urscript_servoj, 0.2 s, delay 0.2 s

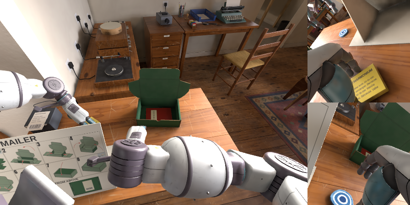R joints 77 8 -93 133 17 -109 85, 353 204 896, 2 0 -100, 92 39 2, 83, tips 21 6 154, 30 109 155, 6 109 155. L joints 111 101 -123 108 -55 56 68, 363 540 800, 12 -2 -99, 5 100 -2, 83, tips 21 -5 153, 30 -109 155, 6 -108 154. Torso joints 478. Base. Head 29 49. Camera 186 38 1438, 58 32 -75, 48 -88 0
servoj([1.3427, 0.1355, -1.6260, 2.3249, 0.3008, -1.9104, 1.4838]) # right
rq_move(78) # right
set_thumb([0.021, 0.006, 0.154]) # right
set_index([0.030, 0.109, 0.155]) # right
set_middle([0.006, 0.109, 0.155]) # right
servoj([1.9453, 1.7688, -2.1396, 1.8816, -0.9614, 0.9752, 1.1894]) # left
rq_move(77) # left
set_thumb([0.021, -0.005, 0.153]) # left
set_index([0.030, -0.109, 0.155]) # left
set_middle([0.006, -0.108, 0.154]) # left
set_torso([0.478])
set_base([0.000, 0.000, 0.0000])
set_head([0.4984, 0.8465])

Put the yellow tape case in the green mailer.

servoj([1.3431, 0.1357, -1.6251, 2.3230, 0.3016, -1.9086, 1.4825]) # right
set_thumb([0.021, 0.007, 0.154]) # right
servoj([1.9458, 1.7663, -2.1430, 1.8783, -0.9530, 0.9754, 1.1828]) # left
rq_move(146) # left
set_thumb([0.022, -0.019, 0.153]) # left
set_index([0.030, -0.097, 0.155]) # left
set_middle([0.006, -0.099, 0.154]) # left
set_head([0.4956, 0.8443])
